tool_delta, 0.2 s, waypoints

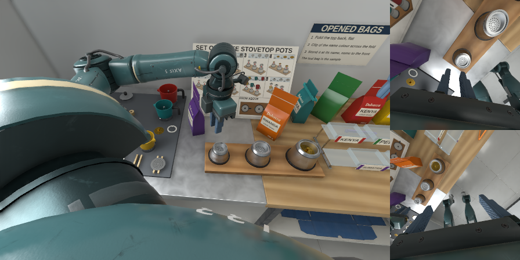R 356 161 199, 0 100 0, 71 0 -71, 110. L 65 384 377, 2 100 1, 36 0 -93, 22. Base. Head 45 47. Camera 537, 0 73 68, 100 0 0

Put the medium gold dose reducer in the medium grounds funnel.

R500500500 L460464502500500491500 B500500500
